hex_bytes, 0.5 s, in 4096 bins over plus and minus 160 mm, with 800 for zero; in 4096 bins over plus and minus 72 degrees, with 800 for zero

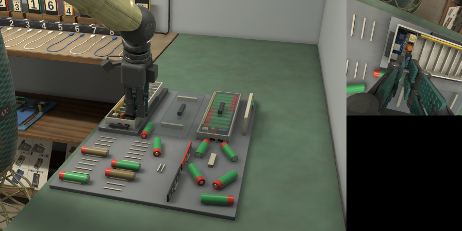R -87 471 993, -4 98 20, 25 -18 95, 11. Camera 541, 1 44 90, 100 -1 0

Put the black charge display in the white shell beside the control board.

7F17FD8337FE8137FEFF9
